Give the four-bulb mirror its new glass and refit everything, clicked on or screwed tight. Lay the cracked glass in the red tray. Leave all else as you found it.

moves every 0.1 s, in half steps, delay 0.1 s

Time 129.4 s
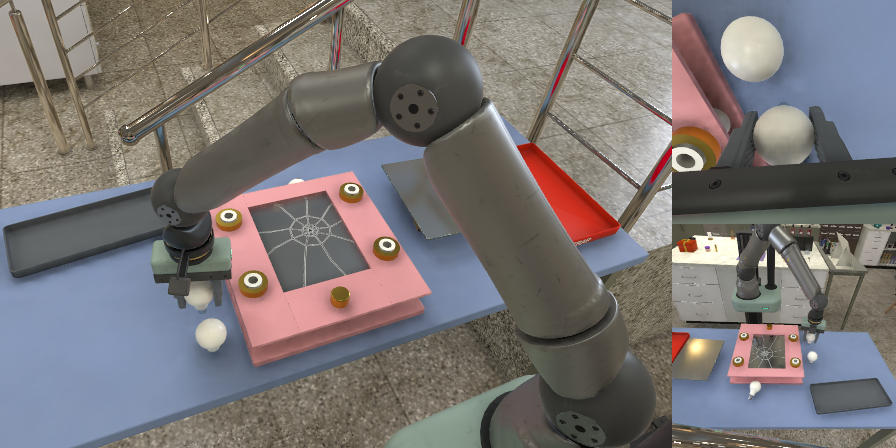C545 R456679378500600500401500487046e522563358

hold
hold
hold
hold
R500506500
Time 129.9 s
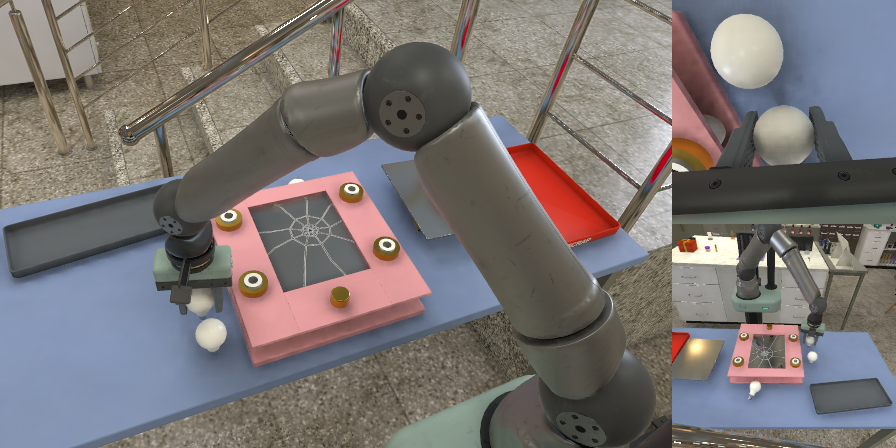C545 R456681378500600500401500487046e521563358

R500510500497500501500
R500512500
R500510500
hold
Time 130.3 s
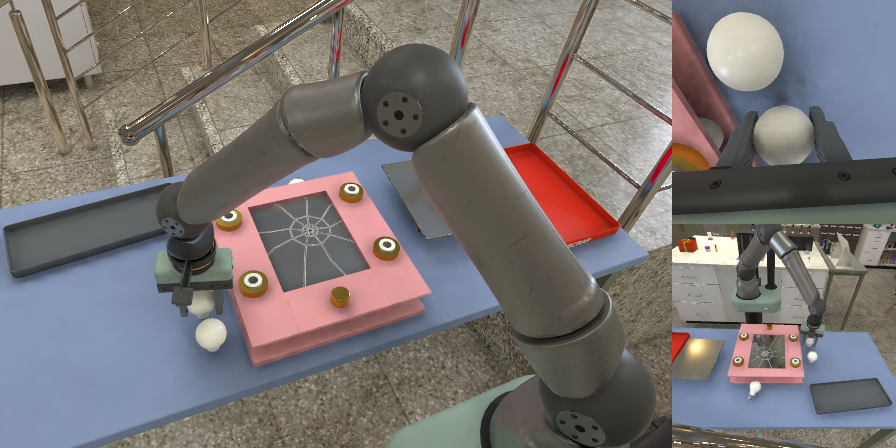C545 R456683378500600499401500487046e521564359

R500502500500500500518
hold
hold
hold
